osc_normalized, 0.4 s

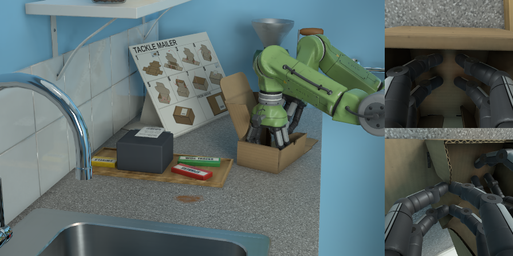R 475 -30 59, 22 42 -88, 7 89 45, 0, tips 19 -7 146, 18 6 146, -18 6 145, -18 -7 146. L 481 75 18, 0 0 -100, 99 -16 0, 15, tips 19 15 147, 18 -16 147, -18 -16 147, -18 16 147. Base. Camera 121 1423 532, 37 -88 -30, -92 -40 1

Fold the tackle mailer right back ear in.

[-0.165, -0.471, 0.104, -0.201, 0.154, -0.026, 0.97, 0.000, -0.094, 0.018, 0.000, 0.115, 0.027, 0.000, 0.111, 0.028, 0.000, -0.113, 0.028, -0.001, 0.002, 0.000, 0.000, 0.000, 0.000, 0.78, 0.000, 0.000, 0.000, 0.000, 0.008, -0.004, 0.000, 0.000, 0.000, 0.000, 0.000, 0.000, 0.000, 0.000, 0.000]
